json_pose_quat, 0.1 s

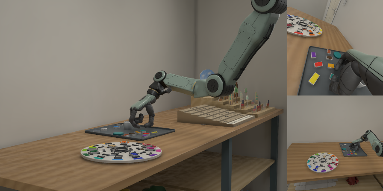R 669 15 24, -10 8 -99, 56 83 1, 8, tips 22 37 129, 24 76 131, 8 52 89, -13 48 80. Base. Camera -444 1566 364, 58 -81 -10, -82 -58 0
{"arm": {"position": [0.669, 0.015, 0.024], "rotation": [0.061, -0.289, -0.955, -0.024], "gripper": 0.008, "thumb": [0.022, 0.037, 0.129], "index": [0.024, 0.076, 0.131], "middle": [0.008, 0.052, 0.089], "ring": [-0.013, 0.048, 0.080]}, "base": [0.000, 0.000, 0.000]}

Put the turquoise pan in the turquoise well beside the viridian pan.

{"arm": {"position": [0.672, 0.007, 0.022], "rotation": [0.060, -0.290, -0.955, -0.018]}}
